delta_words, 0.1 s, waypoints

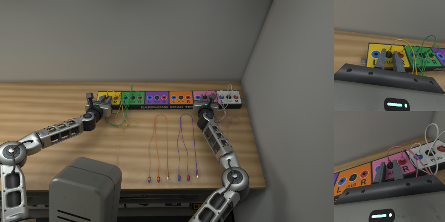R 194 919 714, 12 38 92, 99 0 -13, 20. L -286 921 709, 18 38 91, 98 0 -19, 20. Base. Camera 977, 1 82 57, 100 -1 0

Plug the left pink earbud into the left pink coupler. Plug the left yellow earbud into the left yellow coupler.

R left 6 up 23 near 57 tipnear 11 tipleft 2 L left 11 up 22 near 57 tipnear 10 tipleft 2 B500500500
